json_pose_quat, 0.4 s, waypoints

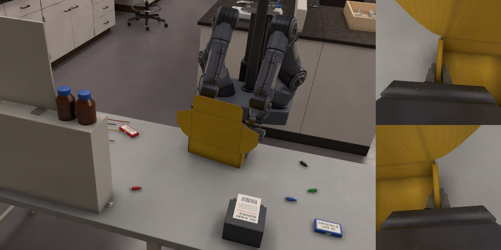R 521 -112 27, 49 -4 -87, -8 -100 0, 9. L 539 106 34, 51 -6 -86, -8 -100 2, 13. Base. Camera 1730 268 893, -80 -28 -53, -36 93 5
{"right": {"position": [0.521, -0.112, 0.027], "rotation": [0.009, 0.966, -0.040, 0.254], "gripper": 0.009}, "left": {"position": [0.539, 0.106, 0.034], "rotation": [0.020, 0.964, -0.038, 0.264], "gripper": 0.013}, "base": [0.000, 0.000, 0.000]}

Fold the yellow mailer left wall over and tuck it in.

{"right": {"position": [0.521, -0.113, 0.028], "rotation": [0.008, 0.965, -0.041, 0.258], "gripper": 0.030}, "left": {"position": [0.538, 0.107, 0.010], "rotation": [0.010, 0.966, -0.040, 0.257], "gripper": 0.009}, "base": [0.000, 0.000, -0.001]}
